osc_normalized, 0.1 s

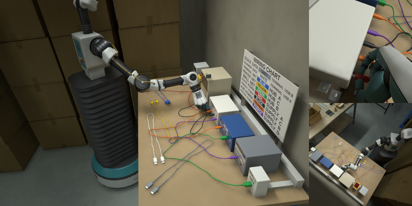R 429 -696 871, 40 -8 -91, -53 -83 -15, 2, tips 17 34 106, 20 55 109, 7 45 62, -10 43 56, -22 42 51. Base. Camera -416 -1487 1658, 42 73 -53, 83 -55 -10

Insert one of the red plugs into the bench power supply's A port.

[0.003, -0.004, 0.001, 0.000, 0.002, -0.021, 1.00, 0.004, 0.023, -0.016, 0.005, -0.019, -0.018, 0.000, 0.000, 0.000, 0.000, 0.000, 0.000, 0.000, 0.000, 0.000, 0.000, 0.000, 0.000]
